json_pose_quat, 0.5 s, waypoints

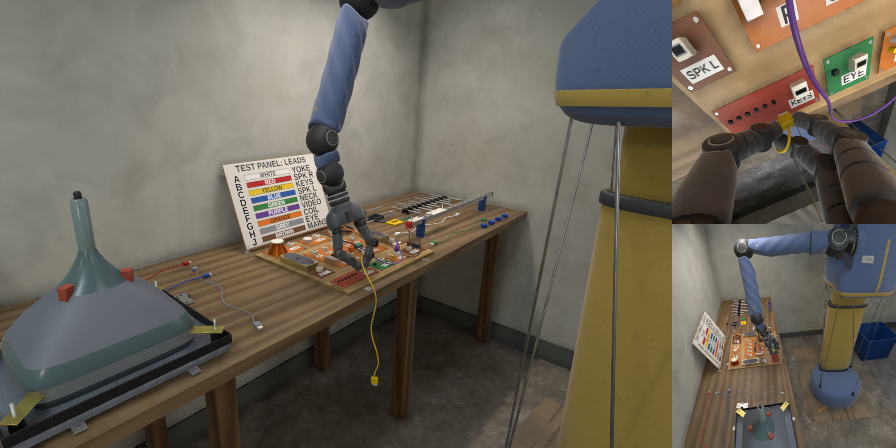R 217 -629 783, -14 35 -92, -93 27 24, 0, tips 0 -12 175, 15 19 179, -15 -3 173. Base. Camera 960 195 1232, -59 -75 -29, -78 62 0
{"arm": {"position": [0.217, -0.629, 0.783], "rotation": [0.048, -0.575, 0.795, 0.188], "gripper": 0.000, "thumb": [0.000, -0.012, 0.175], "index": [0.015, 0.019, 0.179], "middle": [-0.015, -0.003, 0.173]}, "base": [0.000, 0.000, 0.000]}

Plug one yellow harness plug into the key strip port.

{"arm": {"position": [0.245, -0.606, 0.783], "thumb": [0.000, 0.011, 0.163], "index": [0.015, -0.006, 0.168], "middle": [-0.015, -0.011, 0.169]}}
